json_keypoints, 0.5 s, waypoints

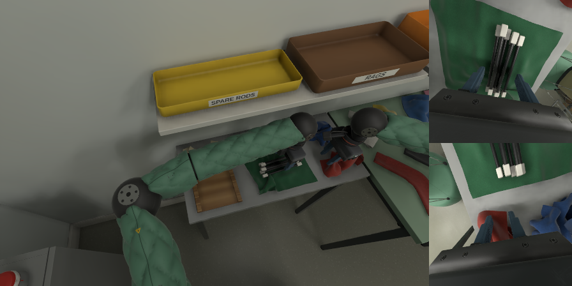R 678 -267 57, 0 14 -99, 100 4 0, 35. L 711 -102 50, 0 0 -100, -100 -10 0, 66. Base. Camera 417 211 748, 52 -9 -85, -21 -98 -3
{"right": {"points": [678.3, -284.5, 176.2, 650.7, -268.5, 57.4, 705.2, -266.4, 57.5]}, "left": {"points": [711.1, -102.8, 170.0, 668.2, -106.7, 50.0, 754.2, -98.1, 50.1]}, "base": [0.0, 0.0, 0.000]}

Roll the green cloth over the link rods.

{"right": {"points": [678.3, -284.4, 176.4, 650.8, -268.3, 57.5, 705.3, -266.3, 57.7]}, "left": {"points": [709.8, -102.6, 136.7, 667.0, -106.8, 16.7, 752.9, -98.1, 16.8]}, "base": [-0.1, 0.0, 0.000]}
